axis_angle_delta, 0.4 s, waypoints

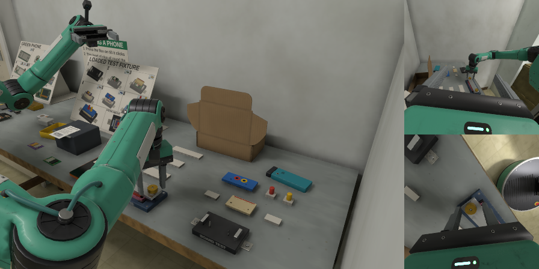R 568 -254 54, -1 -1 -100, -99 11 1, 50. L 604 173 380, -1 -100 -8, -100 1 -2, 110. Camera 318 -842 517, 52 73 -44, 82 -57 1

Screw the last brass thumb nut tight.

right position: -3.2 0.0 9.9; rotation: 0.01 -1.00 0.00 15.9
left position: 0.1 0.0 0.0
